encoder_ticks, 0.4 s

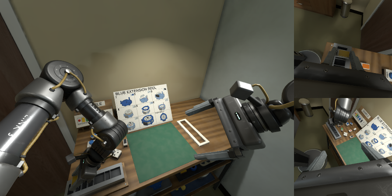R joints 104 44 -53 141 -67 16 -80, 378 -86 384, 21 73 -66, 91 10 40, 110. L joints 111 12 -140 127 -76 21 127, 335 337 97, -34 61 -72, 88 48 0, 44. Torso joints 752. Base. Camera 140 13 614, 86 12 -49, 14 -99 0
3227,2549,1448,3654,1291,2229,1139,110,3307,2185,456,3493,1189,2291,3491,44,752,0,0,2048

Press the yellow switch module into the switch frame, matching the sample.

3227,2549,1448,3654,1291,2229,1138,110,3274,2180,448,3473,1191,2267,3492,33,752,0,0,2048
